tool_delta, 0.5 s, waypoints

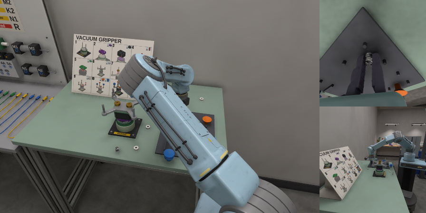R 95 623 740, 0 100 0, 66 0 76, 13. Base. Camera 651, 1 62 78, 100 -2 0

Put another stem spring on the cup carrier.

R501499479500500500494
